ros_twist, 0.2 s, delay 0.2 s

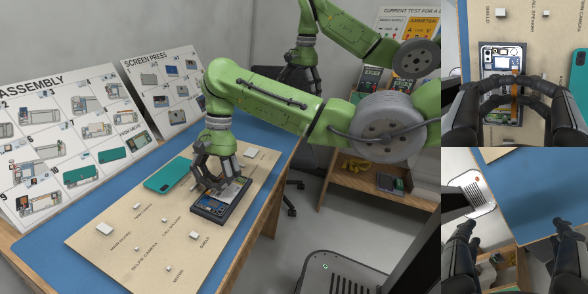R 417 -199 982, 0 2 -100, 93 -37 0, 126, tips 18 -74 147, 18 74 147, -18 74 147, -18 -74 147. L 490 248 858, -5 24 -97, 100 1 -5, 0, tips 18 7 130, 18 -6 130, -18 -10 131, -18 10 131. Base. Camera 265 616 1239, 42 -74 -53, -87 -49 0

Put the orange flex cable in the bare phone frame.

right_twist: {linear: {x: 0.000, y: 0.000, z: 0.000}, angular: {x: 0.00, y: 0.00, z: 0.00}}
right_gripper: {position: 0.126}
right_thumb: {thumb_x: 0.000, thumb_y: 0.000, thumb_z: 0.000}
right_index: {index_x: 0.000, index_y: 0.000, index_z: 0.000}
right_middle: {middle_x: 0.000, middle_y: 0.000, middle_z: 0.000}
right_ring: {ring_x: 0.000, ring_y: 0.000, ring_z: 0.000}
left_twist: {linear: {x: -0.004, y: -0.006, z: -0.007}, angular: {x: -0.04, y: 0.00, z: 0.00}}
left_gripper: {position: 0.000}
left_thumb: {thumb_x: 0.000, thumb_y: 0.000, thumb_z: 0.000}
left_index: {index_x: 0.000, index_y: 0.000, index_z: 0.000}
left_middle: {middle_x: 0.000, middle_y: 0.000, middle_z: 0.000}
left_ring: {ring_x: 0.000, ring_y: 0.000, ring_z: 0.000}
cmd_vel: {linear: {x: 0.000, y: 0.000}, angular: {z: 0.00}}
